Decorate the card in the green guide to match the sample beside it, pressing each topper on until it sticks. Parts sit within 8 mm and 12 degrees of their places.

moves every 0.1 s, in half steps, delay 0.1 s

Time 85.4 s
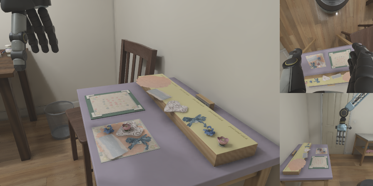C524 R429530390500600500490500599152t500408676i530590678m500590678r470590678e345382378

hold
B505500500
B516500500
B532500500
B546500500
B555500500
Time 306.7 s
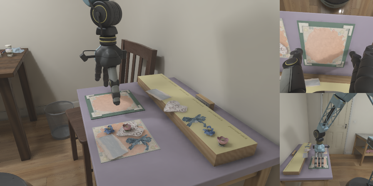C524 R474577433501600498464502593149t500412677i530621660m500585679r470625657e404418456

R502506498502500500500t500510499i500503497m500490499e504506501
R502506498t500510499m500490499e506506499
R504506497t500508500m500490500e509506494
R504508497502500502500t500507500m500490500e509506494
R502508498t500506500m500495500e509506494
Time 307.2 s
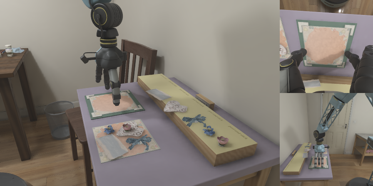C524 R475578432500600500464501593121t500425676i530621661m500569678r470625657e405419456

R502508498t500507500m500495500
R502506500t500508499m500497500
R502508500t500498500m500495500r500499501
R502508500502500500500t500501501i500501499m500490501r500495504
R502508498t500499500i500504496m500499500r500500499
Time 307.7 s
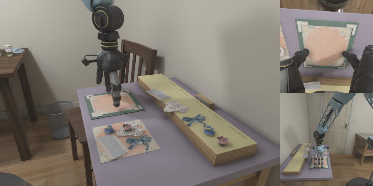C524 R475580432500600500464500593108t500429676i530620661m500561678r470623658e407420455

R502508498502502502500t500505500m500502500r500501499
R500508498t500505499
R500506500
R500504500
R500502500502500500500
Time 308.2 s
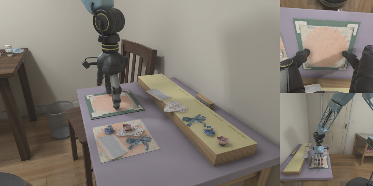C524 R475582432499600501465498594104t500435676i530620661m500563678r470624657e409422454

R500504500
R500506500
R500510500
R500510500
R500512500
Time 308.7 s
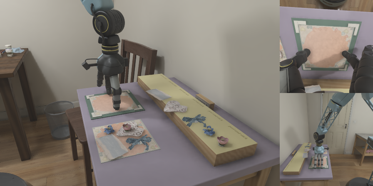C524 R475583432500600501465499594104t500435675i530620661m500563678r470624657e409422454

R500516500
hold
Rt500499501
hold
hold
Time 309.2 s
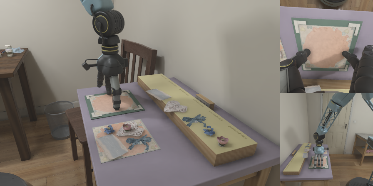C524 R475584432500600501465499594104t500436676i530620661m500563678r470624657e409422454

R500508500
R500500500t500498501
R500492500
R499482496t500501500m500498500
R503476485500500500500m500499500e492490500
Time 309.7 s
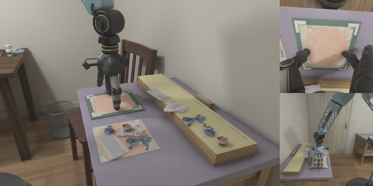C524 R475582431500600502465498594106t500434677i530620661m500563678r470624657e409421453

R511480471496500499500t500504499i500504497m500495500r500499501e494496503
R516490458491500498500t500501499i500505496m500499500r500501500e502502502
R520496447491500498500t500503500m500496500e509508496
R519506450491500498500t500501500m500496500r500499500e514514497
R513514463493500497500t500504500i500498501m500491500r500496503e514516499
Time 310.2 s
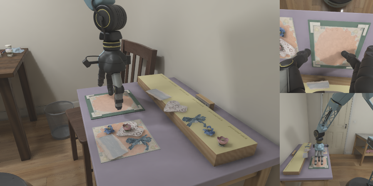C524 R480579421501600496465504594098t500438676i530623658m500559678r470624658e410422453

R506518480t500501500i500501499m500499500r500501499
R502516491t500502500i500503497m500502500r500503497
R500514498i500505496r500503497
R500512500t500501500i500505496r500505496
R500512500r500503497
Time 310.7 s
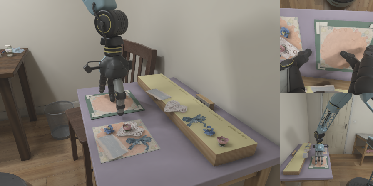C524 R481583418502600495465505594094t500439676i530624658m500556677r470619662e412424452

R500514500i500501499r500503497
R498514502i500501499m500502501r500505496
R498514502496500499500r500505496
Rm500503502r500508493
Rm500504502r500504496
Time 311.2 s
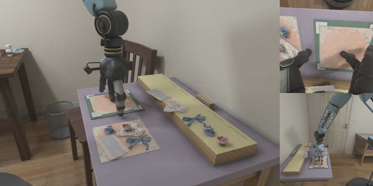C524 R481583418502600496465504594093t500439676i530623658m500556677r470623659e413424450

R500512500t500502500m500498502
R500508500t500505500m500493501
R498502502t500509500m500489501
R500492502t500511500m500487501
R502480502496502499500t500510500m500487501
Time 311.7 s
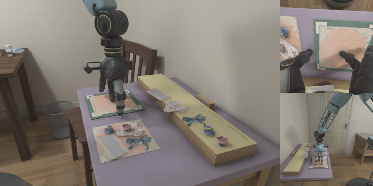C524 R481582418502600496465505594079t500447676i530623658m500548678r470624657e412423451

R503472504500514500500t500510500m500490500e485492515
R503470506506530501500t500510500m500490500e488494511
R508472509511544502500t500511500m500489500
R510472508513552504500t500512500m500488500
R510474510515554501500t500512500m500494500
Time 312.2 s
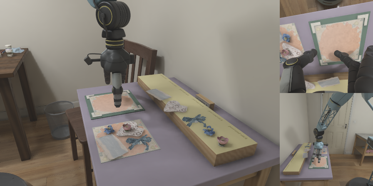C524 R482575420500600501493499600048t500461676i530623658m500532678r470625657e410421452

R509476513516556499500t500511500m500495500e498486488
R509478513516556497500t500505500m500496500e494486491
R511480514516554497500t500501500m500498500e494486491
R512482518515554495500t500503499i500500499m500493498r500498502e491484494
R512482518513556493500t500502500i500501499m500499500r500501500
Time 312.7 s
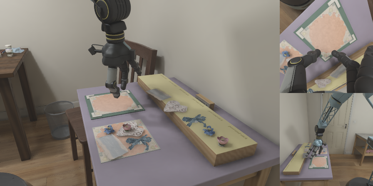C524 R485569424507599514542484589033t500470676i530623659m500526678r470624657e408417450

R512484520513556491500m500497499r500500501
R514486522513556491500t500505499i500501499m500494499r500496503
R514488522510556490500t500501500i500503497m500499500r500499500e479484508
R513490524510554488500i500504496m500502501r500502499e474486515
R513492526508554486500e473488519
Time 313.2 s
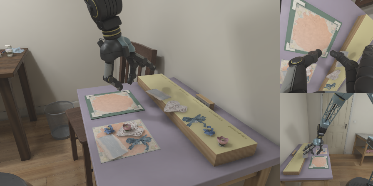C524 R489566430523596517579471555026t500473675i530620661m500523677r470623658e403413451

R515494524508556486500e472490524
R515494526505556485500i500503497
R515496526503554485500i500503497m500501500
R515496526501554484500
R517498525499554484500i500503497e470510547
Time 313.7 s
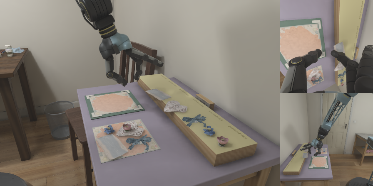C524 R493564436541591505591458508029t500473676i530620661m500525678r470625657e396412459

R515500524497544486500e477512539
R512500518498532490500i500503497e488508521
R510502510498528492500i500503497e486516531
R511500512498528492500i500506494e471540569
R509504517497526493500e455568603
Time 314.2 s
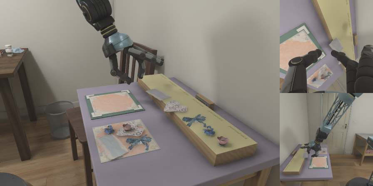C524 R497564440548587490584451479029t500473676i530618663m500525678r470625657e390417470

R509504517497526493500i500507494
R512502512497528493500
R512500510497528493500i500503497e449596595
R511504512495530493500i500503497e453600584
R512506512494530491500i500503497e457602574
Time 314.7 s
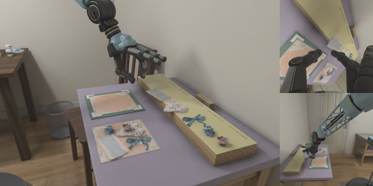C524 R499565444549584475574445460029t500473676i530621661m500525678r470625657e378440495

R514506511494532491500e465606562
R514508511492532491500e470606553
R514510509493536493500e478606543
R516512509492538491500i500504496e492602530
R518514507492538491500e503590518
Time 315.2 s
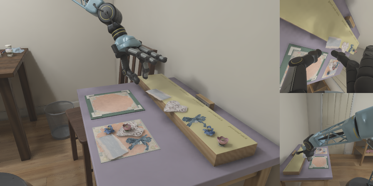C524 R503567446543579456555438444029t500473676i530622659m500525678r470625657e371466507

R517516503491538494500e510588510
R514514497493530495500e511580506
R507514497495516497500e507548503
R503508495e504514499
Re500502500
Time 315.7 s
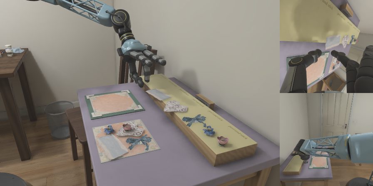C524 R505571446536574444540433437029t500473676i530622659m500525678r470625657e374481508

hold
R500500502
hold
hold
hold
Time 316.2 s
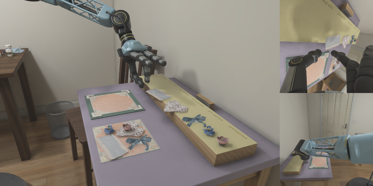C524 R506571446536575444540433437029t500473676i530622659m500525678r470625657e374482508

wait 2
R505510493
R511520486
R518530476
R519530472
R520526468
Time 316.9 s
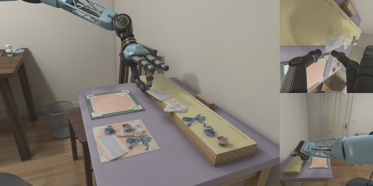C524 R509576442536574444540433437029t500473676i530622659m500525678r470625657e378485506

R519518470
R517508472
R514498477t500501500i500503497m500498500
R508490486i500502498m500497499r500499501
R501486496t500504499i500499500m500492498r500495505
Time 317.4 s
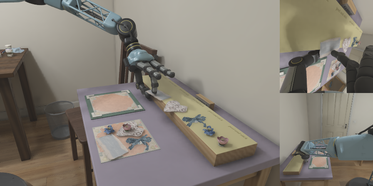C524 R513578435536575444540433437028t500472676i530621660m500524678r470625657e384485504

R498482502500500498500t500507498i500495504m500489497r500493506
R497482505498500498500t500505498i500493506m500494498r500493506
R497482505495500497500t500504498i500494504m500495498r500492506
R496482503495500497500t500501500i500495503m500501500r500492506
R496484503495500497500t500502500i500496503m500499500r500492506
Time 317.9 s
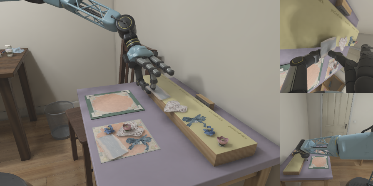C524 R512573436537573442539431439013t500478674i530611668m500515675r470614666e381484505

R496486503i500493505m500498500r500492505
R497494505498500498500t500504500i500493504m500495499r500492505
R499500504t500504500i500499501m500495499r500494504
Rt500504499i500502499m500496499r500493504
Rt500504499i500499500m500496499r500495502
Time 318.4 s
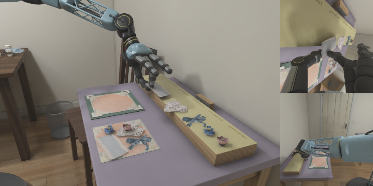C524 R512572437538571441538430440005t500482674i530607671m500511674r470604673e379485506

Rt500504499i500500499r500498501
Ri500501499r500497501
Rt500503500m500497500r500496502
R500492498r500496502
R501484496t500503500m500496499r500497501
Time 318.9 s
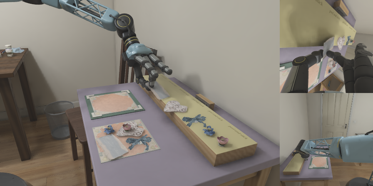C524 R512571437538571441538430440002t500485674i530602674m500509675r470597675e379485506

R503474493t500504499m500495498r500498501e498492500
R503470493r500498501e502486498
R503464495m500495498e502480498
R502460498r500499500
R500462498m500495499
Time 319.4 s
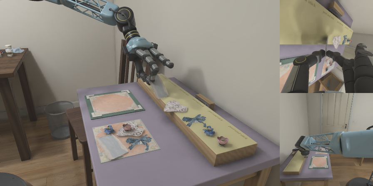C524 R512563436538571441538430440000t500486674i530603674m500508675r470595677e379480506

R498472500
R500482500t500503499
Rt500504499m500495498
hold
Rm500494498
hold
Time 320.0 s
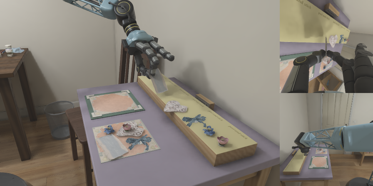C524 R512559436538571441538430440000t500487674i530603674m500508675r470594676e378478506

Rt500504499
hold
Rm500493497
R496498499
R483492495t500505499
R464488491
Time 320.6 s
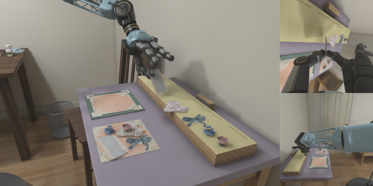C524 R511558436538571441538430440000t500487674i530603674m500508676r470594676e377477506

R436490486
R415498480
R402506476m500491496e429474524
R397512475498500502500e429476522
R397518475e434476517
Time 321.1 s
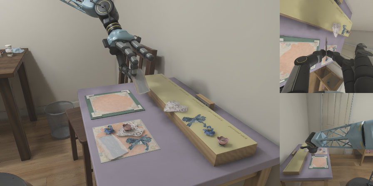C524 R489558430539571441538430440000t500487675i530603674m500508676r470595676e362469511

R397524475500500500500e434478515
R404530476500500500500e443482511
R410536479e451488510
R427542482e469496506
R446542486e481506506
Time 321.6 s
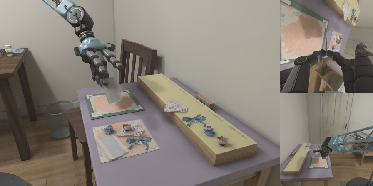C524 R466567425539571442538429440000t500487675i530603674m500508676r470595676e348464514

R468538492500500502500e491516506
R483534497e499518504
R491528504e497516505
R492524510t500504499i500504497m500493498e496510503
R494518509507500505500t500501499i500502499m500498499e515478493
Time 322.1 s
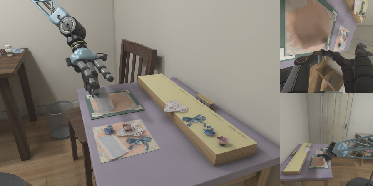C524 R460575425539571442539430440000t500487675i530602674m500508676r470595676e346468515

R497514507514500509500t500500499i500501500m500501500e544440477
R500512500519500513500e571406458
R500512498523500516500t500501500m500499500e588386440
R502510498526500517500t500501500i500499500m500499500e601378421
R503508495528500519500t500499500i500504498m500502500r500506497e606382408
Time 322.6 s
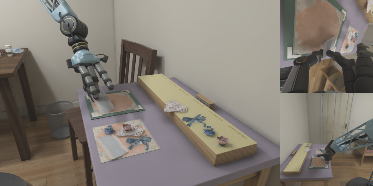C524 R459579425530584454546445430004t500484676i530602674m500511677r470595676e364446503

R503508495530500519500t500495499i500506497m500506500r500509496e606390396
R505508493530500521500t500500499i500510494m500502500r500514493e603404390
R507508493530500519500t500498498i500509494m500504500r500512493e595422390
R505506493526500517500t500496498i500507495m500507501r500514490e579442403
R503506495516500511500t500493498i500506495m500511501r500514490
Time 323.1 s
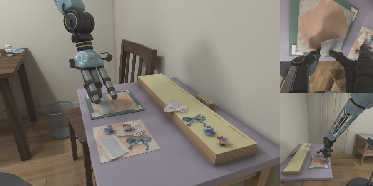C524 R460581424517595475552470420022t500474677i530613667m500519676r470611668e386424479

R502504498509500506500t500494498i500506495m500513502r500512491
Rt500495499i500505496m500510502r500508494
Rt500496499i500507494m500502501r500504496
Rt500498500m500497500
Ri500505496r500501499
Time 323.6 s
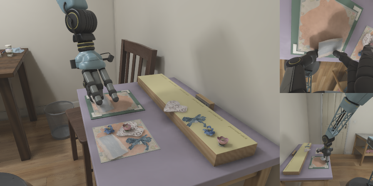C524 R460581424514597479553475419039t500468675i530617664m500530678r470623658e390422475

Rt500500501m500497500
Rt500501501
Rt500502501i500505496m500499500
Ri500504496
Rt500502501
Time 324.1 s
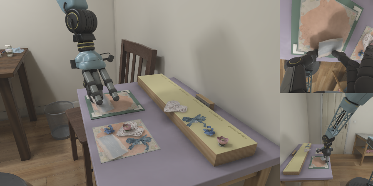C524 R460581424514597479553475419035t500469676i530623659m500527678r470624657e390422475

Rt500502500
R503502495505498503500t500498500m500503500
R508504488512496510500t500497500
R511504486519496513500t500496500m500503500
R508504490521498512500t500497500m500502500
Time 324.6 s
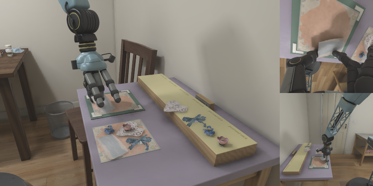C524 R462582423510599486556483419041t500466676i530625657m500530678r470624657e396420467

R503504495516500511500t500499499m500502500
R500506500512500508500m500502501
R498506502507500505500t500501499m500504501
R498506502505500503500t500501499
R498506502505500505500t500502499m500502501
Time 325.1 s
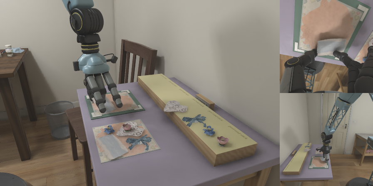C524 R462582423505600494557492418049t500461676i530625657m500534677r470624657e401418460

R496504503505500505500
R496500503507500505500t500499500m500502500
R495500505507500505500
R497502505507500505500t500497500m500504500e510500488
R497502507509500504500t500496500m500504500
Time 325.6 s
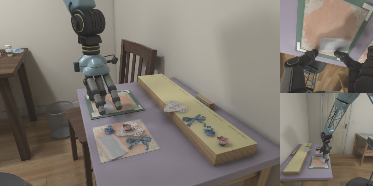C524 R461583424501600499557499418052t500462676i530625657m500537678r470624657e403418457

R497500505509500506500
R497500505509500506500t500496500m500504500
R497496507507500505500m500504500
R501486514m500503501
R506484519500502502500
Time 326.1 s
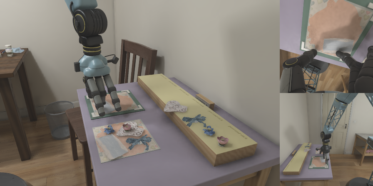C524 R460581426497600506557506418062t500457675i530625657m500542678r470624657e405416453

R509492523500504500500m500499500
R508502521m500499500
R504504511500502500500
hold
R500500500
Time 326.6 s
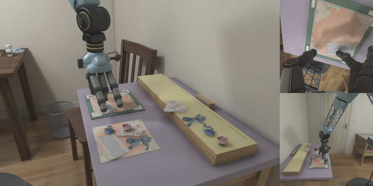C524 R462581430497600505555506417062t500457675i530625657m500542678r470624657e403417456

hold
hold
hold
R507506495
R513510491
R511512492e509514504
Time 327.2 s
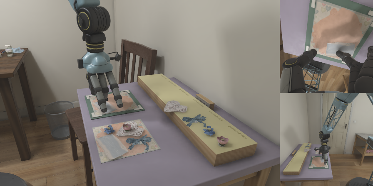C524 R462581430497600505555506417062t500457675i530625657m500542678r470624657e405418456

R504510497e505512507
R498512500e507510503
R498516500500500500500e508508498
R498518502
R496520503m500503502
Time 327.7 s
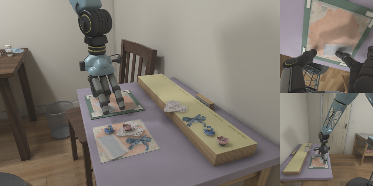C524 R464583429498600504555505417059t500457675i530625657m500539676r470624657e405420457

R496520503m500504503
hold
Rm500505504
Rm500506504
R496516503t500501500m500502503
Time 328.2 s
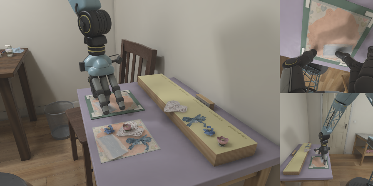C524 R464583429499600503555503416059t500457676i530625657m500539676r470624657e405420458

R498506502t500505500m500498502
R500492500t500508500m500494502
R507472493t500511500m500490501
R517454484502498502500t500511500m500489500
R528448476497486496500t500501500m500498500
